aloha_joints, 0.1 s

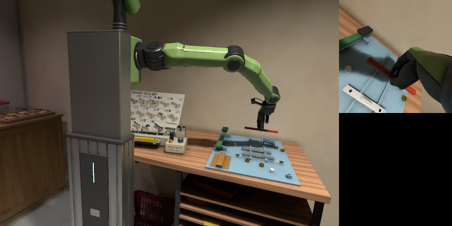R joints -53 96 53 37 95, 366 -686 946, 0 -2 -100, 100 2 0, 10, tips 15 33 124, 23 59 125, 6 57 125, -10 43 56. Torso joints 755. Base. Camera -849 -519 1235, 94 28 -20, 29 -96 4
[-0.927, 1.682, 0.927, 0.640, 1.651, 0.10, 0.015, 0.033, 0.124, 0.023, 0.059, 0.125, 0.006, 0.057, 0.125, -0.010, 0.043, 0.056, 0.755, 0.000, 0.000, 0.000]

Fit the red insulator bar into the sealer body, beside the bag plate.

[-0.927, 1.683, 0.927, 0.640, 1.651, 0.00, 0.015, 0.045, 0.121, 0.023, 0.055, 0.124, 0.006, 0.051, 0.123, -0.010, 0.043, 0.056, 0.755, -0.024, 0.000, 0.008]
